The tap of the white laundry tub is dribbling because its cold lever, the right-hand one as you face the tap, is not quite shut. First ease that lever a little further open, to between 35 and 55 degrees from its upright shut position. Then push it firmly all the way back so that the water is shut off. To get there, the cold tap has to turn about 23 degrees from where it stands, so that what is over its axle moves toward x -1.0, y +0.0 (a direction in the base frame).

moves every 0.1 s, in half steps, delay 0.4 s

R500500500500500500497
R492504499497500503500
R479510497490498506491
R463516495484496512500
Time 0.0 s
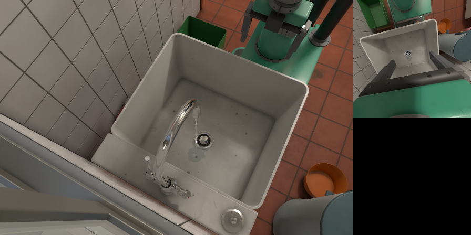C569 R547648352500600500588500452110e589621424

R447524491478496517489
R431530486475496523500
R417534482473496527493
R415532479473496530500
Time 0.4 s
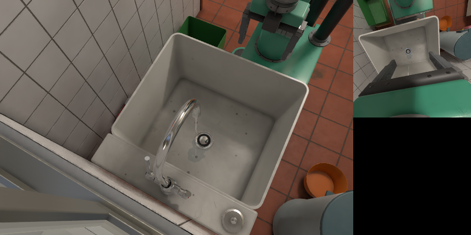C569 R545649352498600497588500453106e590621426

R413532478476496530500
R411532478477496528493
R403536471476496530500
R399536464471494531493
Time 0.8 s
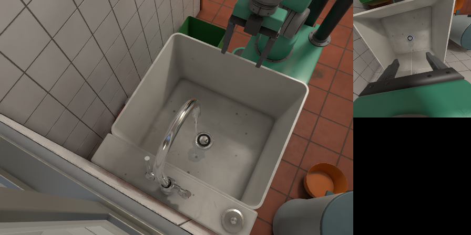C569 R530656349483596478589506455088e596622431

R396538458470494529500
R398538451469494525493
R400540444466492522500
R404540440463490519492
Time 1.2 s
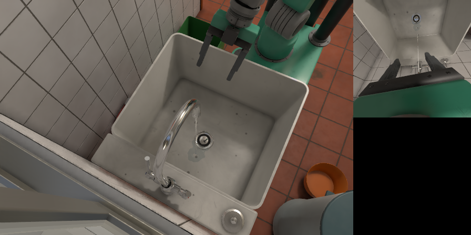C569 R514662344468588464589514456081e600623432

R412538437461488513500
R418538431461486508492
R427538423460484503500
R441536421462482499500
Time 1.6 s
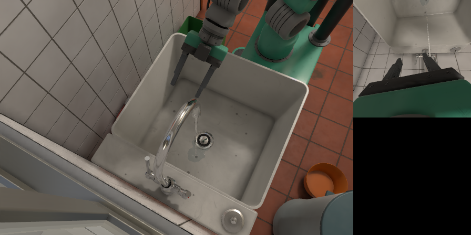C569 R491671333456570443588520457062e597622426

R454534421463482495500
R465530421468482491500
R482524428474482491500
R494518439479484492500
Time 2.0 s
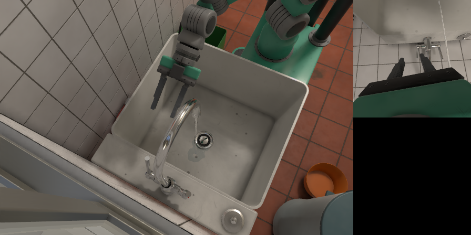C569 R475679318460551424591513461050e580622416

R499514450485488492500
R502510463489492494500
R503504482
R502500493
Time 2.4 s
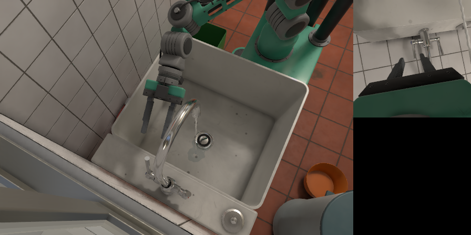C569 R469685303473537411596501472050e559628408

hold
hold
R495504486500500500496
R488508468500500500491
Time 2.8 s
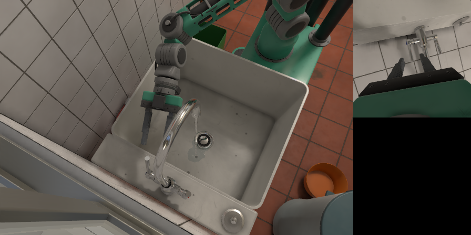C569 R469686297479532408597496476050e552633405

R483514454
R482514452499500501488
R484514455
R490512461
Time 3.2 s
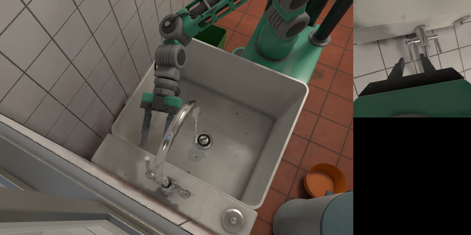C569 R469686296479532408597496476050e551633404

R492508470
R494506478500502500493
hold
R500500497
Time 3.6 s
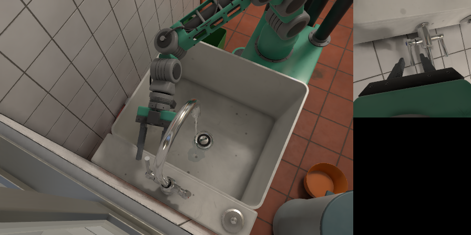C569 R465689286479532408597496477050e546637399

hold
R500500500500500500464
hold
hold
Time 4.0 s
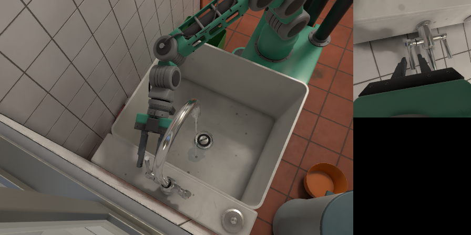C569 R464691281478532408597496476036e544639396

hold
hold
hold
hold
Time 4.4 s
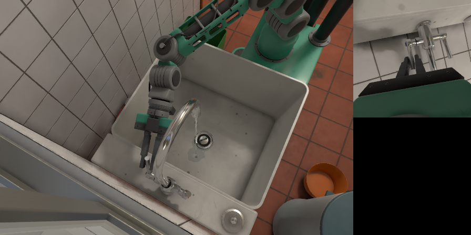C569 R464691281478532408597496476015e544639396

hold
R504500502493498501500
R505502503487498503500
R507502507478498509500
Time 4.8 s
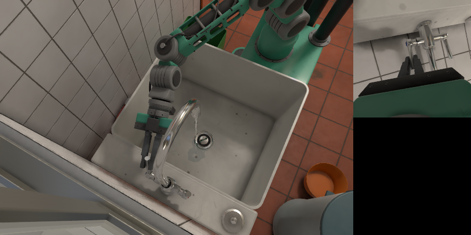C569 R464691282477532408597497475013e545639396

R508502509475498511500
R509504510474498513500
R509504510474498513500
R508504509474498513500
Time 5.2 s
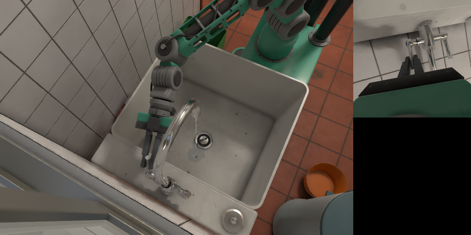C569 R464691282477526406597499475013e544639396

R508504509477498510500
R507504507481498509500
R507504505485498508500
R505502503490498504500
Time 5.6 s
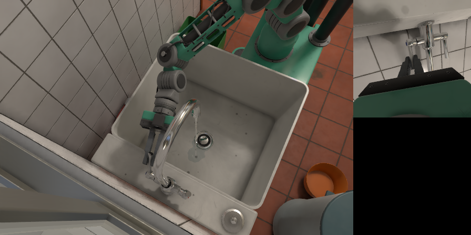C569 R465692284475509404597503475013e541643397

hold
hold
R502498496506498495500
R499496493515498490500
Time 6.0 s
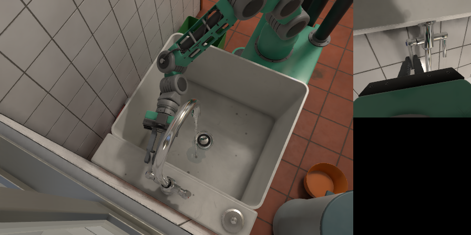C569 R466692286475493403596507475013e537648396

R498496489525498486500
R497496487531498483500
R495496486534498481500
R494496484535498479500
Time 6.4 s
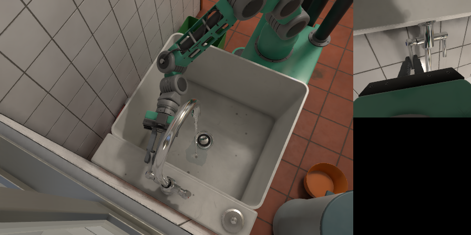C569 R466692285475495403597506475013e537648396

R494498484532500479500
R494498484531500481500
R494500484531500481500
R494500484532500479500
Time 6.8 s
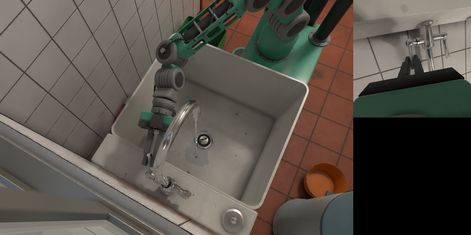C569 R464691283477519405597500476013e542641397

R495502483530500479500
R495502483528500480500
R495502486524500482500
R495502486519500483500
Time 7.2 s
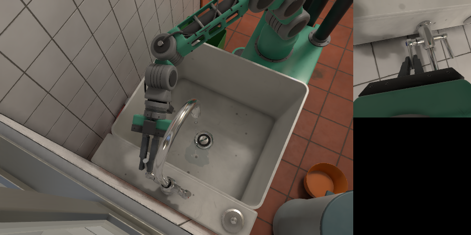C569 R463691280480541411597495476013e544640395

R497502487512500487500
R498502489509500489500
R498502491
R498502491
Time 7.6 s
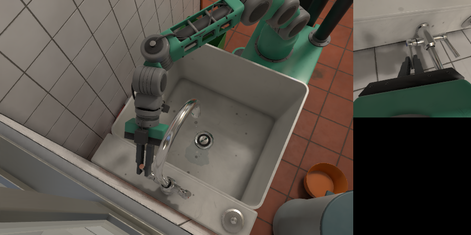C569 R462691278486564425596489473013e539645389

hold
hold
R498502491495502494523
hold
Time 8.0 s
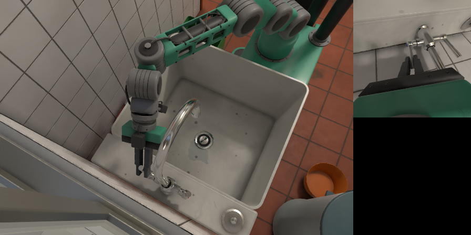C569 R461691277488570430595488472013e533653384

hold
R500504494498500494500
hold
hold
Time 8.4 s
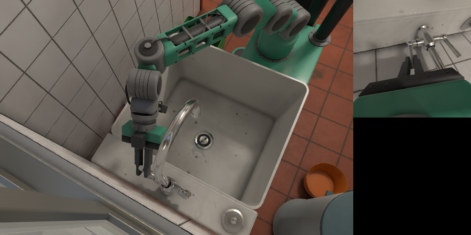C569 R461691277488570430595488472013e533653384

R501496510499500499505
R507488529
R512476553500500500508
R520468573
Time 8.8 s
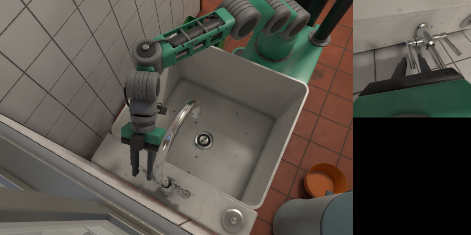C569 R461691276490570429595486472036e532654384

R521466583500500500507
R522468582
R518472575501500499504
R515476562
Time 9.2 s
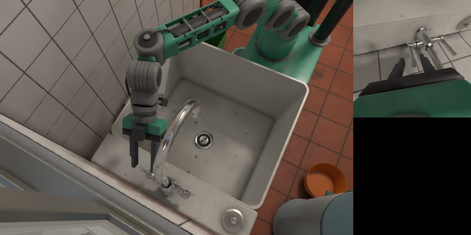C569 R462689282490569429595485472049e535649388

R510484542
hold
R501500504
hold
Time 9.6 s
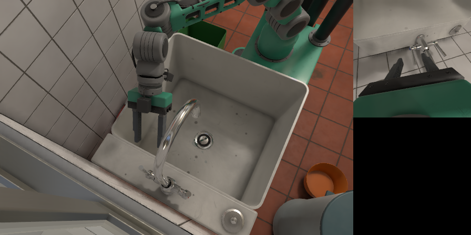C569 R466683298489569428595485472060e544637398

hold
hold
hold
hold
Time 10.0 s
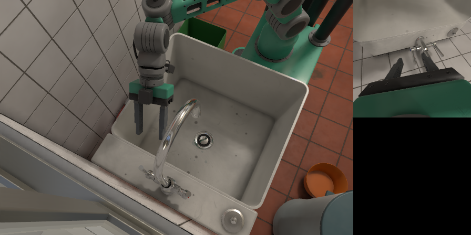C569 R468681303490569429595485472060e546635401

hold
hold
hold
hold
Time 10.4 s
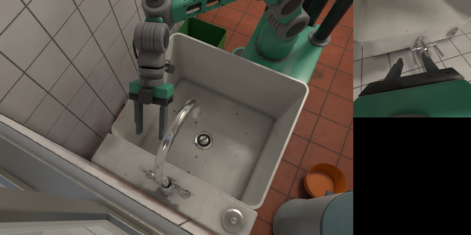C569 R468681303490569429595485472060e546635401

hold
hold
hold
hold
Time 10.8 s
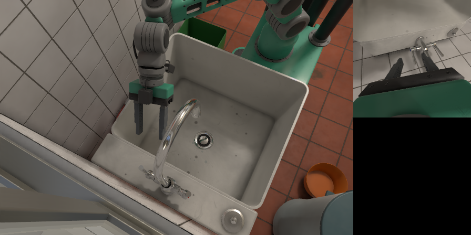C569 R467681303490569429595485472060e546635401

hold
hold
hold
hold
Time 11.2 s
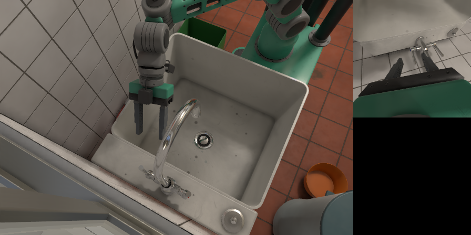C569 R467681303490569429595485472060e546635401

hold
